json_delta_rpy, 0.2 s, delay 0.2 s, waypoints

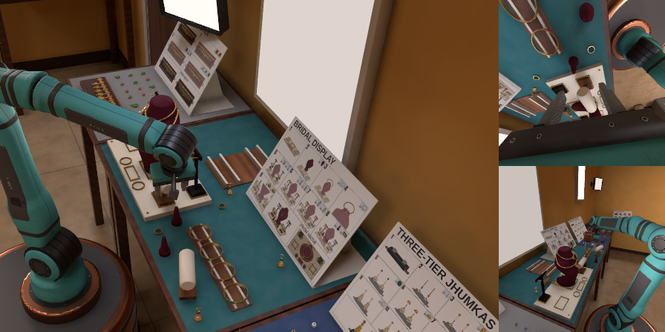R 441 -104 160, -8 39 -92, -97 -23 -1, 62. Camera 473 -1267 1125, 12 79 -60, 99 -11 6

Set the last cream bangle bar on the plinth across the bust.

{"arm": {"position": {"x": 25.3, "y": -133.2, "z": -7.7}, "rotation": {"roll": -13.3, "pitch": -2.8, "yaw": -7.4}}}
